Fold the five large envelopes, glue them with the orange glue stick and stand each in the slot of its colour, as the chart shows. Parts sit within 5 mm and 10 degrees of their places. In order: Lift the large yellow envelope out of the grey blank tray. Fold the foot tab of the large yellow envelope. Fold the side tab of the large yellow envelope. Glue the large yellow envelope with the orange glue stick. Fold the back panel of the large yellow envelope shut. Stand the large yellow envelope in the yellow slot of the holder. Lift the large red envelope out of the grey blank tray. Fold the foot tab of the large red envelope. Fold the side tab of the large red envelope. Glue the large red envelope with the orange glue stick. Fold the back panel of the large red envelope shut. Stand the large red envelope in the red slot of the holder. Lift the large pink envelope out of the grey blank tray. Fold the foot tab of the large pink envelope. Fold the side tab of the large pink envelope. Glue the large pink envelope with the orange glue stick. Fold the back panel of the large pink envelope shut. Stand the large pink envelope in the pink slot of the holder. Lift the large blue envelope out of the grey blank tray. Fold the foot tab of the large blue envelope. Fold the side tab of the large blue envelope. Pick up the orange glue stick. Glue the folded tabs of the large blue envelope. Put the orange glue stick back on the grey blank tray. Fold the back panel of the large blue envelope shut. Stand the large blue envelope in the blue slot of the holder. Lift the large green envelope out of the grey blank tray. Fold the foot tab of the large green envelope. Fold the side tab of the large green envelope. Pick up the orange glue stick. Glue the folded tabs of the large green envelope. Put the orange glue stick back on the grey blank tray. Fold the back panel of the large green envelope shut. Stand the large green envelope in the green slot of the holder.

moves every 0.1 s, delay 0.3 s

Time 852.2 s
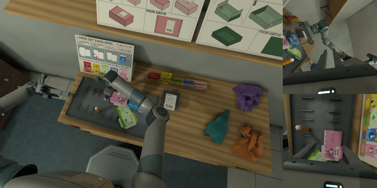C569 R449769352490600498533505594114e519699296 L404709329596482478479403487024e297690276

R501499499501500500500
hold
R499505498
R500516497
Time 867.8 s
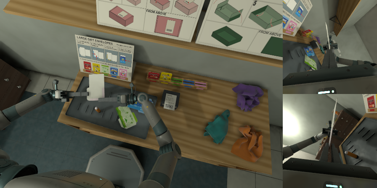C569 R438731329401512499511594532011e543733253 L421729338599489501490406468000e305704276

R501500499
hold
L501498498
hold
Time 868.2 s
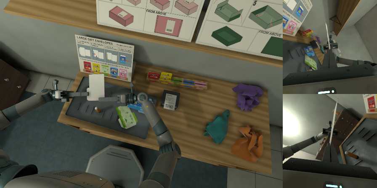C569 R438731329401511499510594532001e542733254 L421729338599490501490406468000e305704276

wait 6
R501501499500500499514
hold
hold
hold
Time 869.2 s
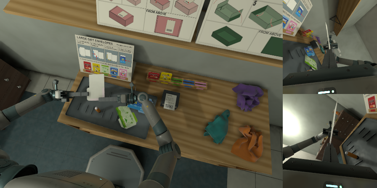C569 R438731329401511499510594532001e542733253 L421729338599490501490406467000e305704276

R512497499
R534494498
R546498497505500499508
R544508494514500499500
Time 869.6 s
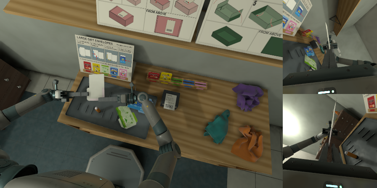C569 R438731329401511499510594532014e542733254 L421729338599489500490406468000e305704276

R529522491524498498513
R510537489534497496500
R495546490541496495513
R485552490545495494500
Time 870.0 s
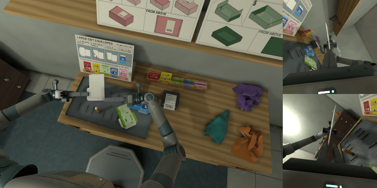C569 R449731329401512500511592537022e549731250 L422729338599489500490406468000e305704276

R480552492547494493506
R476553493547493492500
R471552495547492492500
R466553497546491492500
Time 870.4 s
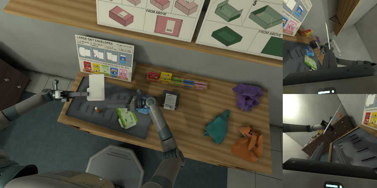C569 R450745326401517502513568572048e546736244 L421729338599489500490406468000e305704276

R470543498538492493500
R480527498524495495500
hold
hold
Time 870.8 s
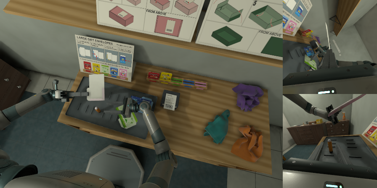C569 R441762324403523504509521597054e537741242 L421729338599489500490406468000e305704276

hold
hold
R489504500e487502503
R477508500501500500500
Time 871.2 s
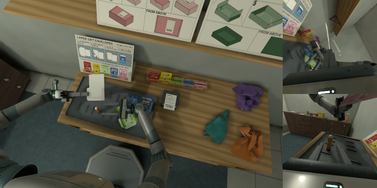C569 R436769324404526505505500600054e532743241 L421729338599489500490406468000e305704276

R468511499
R468511499
R471510500
R477507500
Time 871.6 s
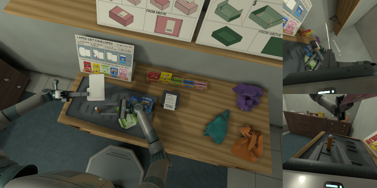C569 R433770324404526505505500600054e529743242 L422729338599489500490406468000e305704276

R485504500500500500500
hold
hold
hold
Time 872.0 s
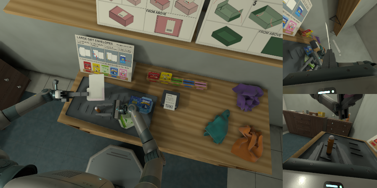C569 R423774324404526505505500600054e522745243 L421729338599489500490406468000e305704276

R501499499500500500460
R501499499500500500460
R501499499500500500460
R501499499500500500478
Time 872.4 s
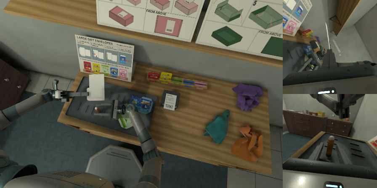C569 R421775324404526505505500600054e521745244 L421729338599489500490406468000e305704276

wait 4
R503484498498500500500
R508470497494501501500
R521458495481503502500
R534456493468505504500
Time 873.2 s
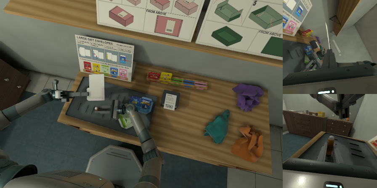C569 R421775325404526505505500600022e521745244 L421729338599489500490406468000e305704276

R544456491457506505500
R547456491451507505500e537488500
R545456492448508505500
R541457492446508505500
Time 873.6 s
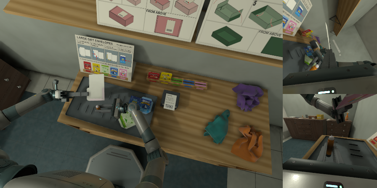C569 R426764324403526504508517598022e528743244 L421729338599489500490406468000e305704276

R535458493446507505500
R531459495445507505500
R525460497446506504500
R520461497445506504500
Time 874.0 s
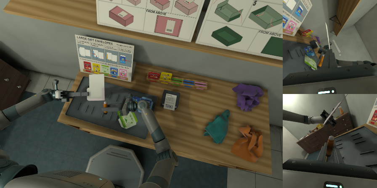C569 R441750321402521499514568572022e540739243 L422729338599489500490406468000e305704276

R515462498446505503500
R509463500445505503500
R504463501445504503500
R498464503445504504500
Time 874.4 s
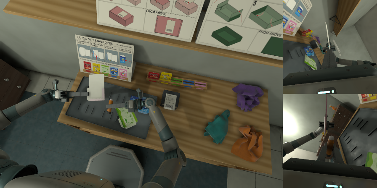C569 R450737320401515496514597518022e550733245 L421729338599489500490406468000e305704276

R493465504446503504500
R487467505446503504500
R481467506445502504500e498490518
R478470507448501504500
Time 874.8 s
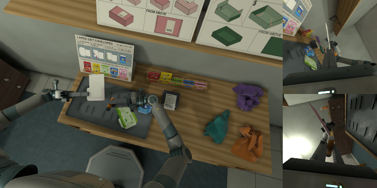C569 R452726321401508494510590457022e556728249 L421729338599489500490406468000e305704276

R483478505462501503500
R490488503
hold
R500498499
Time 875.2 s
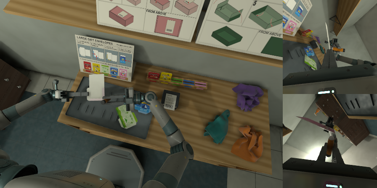C569 R446715323400500494505549413022e556724254 L422729338599489500490406468000e305704276

hold
hold
R489505500500500501500
R479511503499500501500
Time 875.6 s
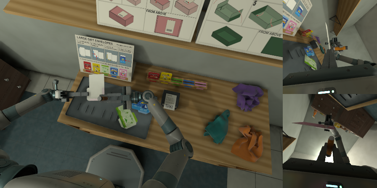C569 R444712324400497495504533406022e556723256 L422729338599489500490406468000e305704276

R479517504
R487518507
R496512512
R499503517
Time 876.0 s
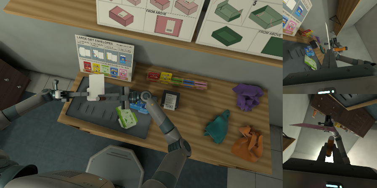C569 R440715325400496495504532405022e554724256 L422729337599489500490406468000e305704276

R500496521
R500493523
R500491524
R500491523
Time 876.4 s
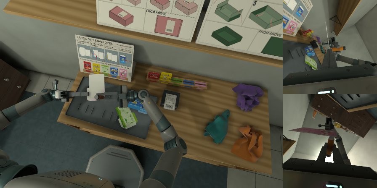C569 R437718329400496495504531405022e549726259 L421729338600490501491406467000e305703276

R500491523
R500492522
R501494516
R501495508
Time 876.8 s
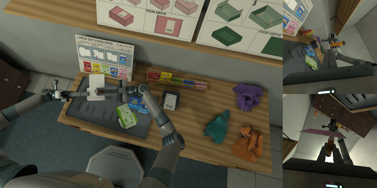C569 R437715337400496495504531405022e546723265 L421729338600491501491406468000e305703276

R500491498
R499487489
R499491477
R500499465
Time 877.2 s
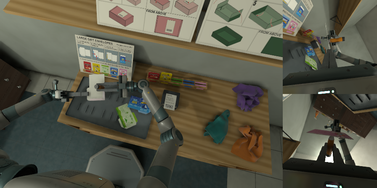C569 R437714342400497495504531405022e543720270 L421729338600490501491406468000e305703276

R501508455e515516469
R501512452
R501513465
R501513482
